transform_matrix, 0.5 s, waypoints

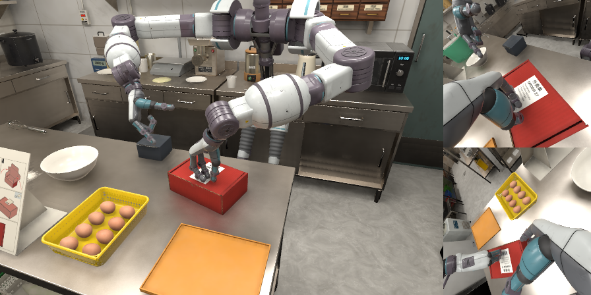R 679 -185 1041, -8 93 -36, 63 -23 -74, 85, tips 21 -14 152, 21 129 153, 9 54 93. L 734 32 904, 3 16 -99, 20 96 17, 12, tips 21 -41 153, 30 -73 155, 6 -75 155. Base. Camera 1443 409 1464, -79 -37 -49, -41 91 -2
right matrix: 0.774 0.628 -0.084 0.679 0.288 -0.230 0.930 -0.185 0.565 -0.743 -0.359 1.041; gripper: 0.085; thumb: 0.021 -0.014 0.152; index: 0.021 0.129 0.153; middle: 0.009 0.054 0.093
left matrix: -0.978 0.204 0.032 0.734 0.207 0.964 0.165 0.032 0.003 0.168 -0.986 0.904; gripper: 0.012; thumb: 0.021 -0.041 0.153; index: 0.030 -0.073 0.155; middle: 0.006 -0.075 0.155
base: 0.000 0.000 0.000

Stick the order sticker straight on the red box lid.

right matrix: 0.774 0.628 -0.084 0.680 0.288 -0.230 0.930 -0.185 0.564 -0.744 -0.359 1.040; gripper: 0.084; index: 0.021 0.130 0.153
left matrix: -0.979 0.203 0.036 0.730 0.206 0.964 0.171 0.076 0.000 0.174 -0.985 0.973; gripper: 0.049; thumb: 0.021 -0.022 0.154; index: 0.030 -0.094 0.155; middle: 0.006 -0.094 0.155
base: -0.001 0.001 0.000
